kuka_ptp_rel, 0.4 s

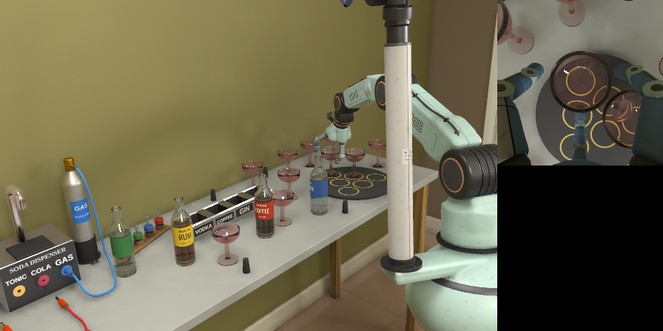R joints -3 59 47 1 40 116, 774 51 107, 44 5 -90, -35 -91 -22, 93, tips 0 -63 146, 52 30 146, -35 21 147. Torso joints 276. Base. Camera -996 697 776, 92 -16 -35, -19 -98 -6

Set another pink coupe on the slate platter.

PTP_REL {A1 -1.40, A2 -12.84, A3 15.26, A4 0.05, A5 -2.16, A6 3.80}
GRIP(93.3)
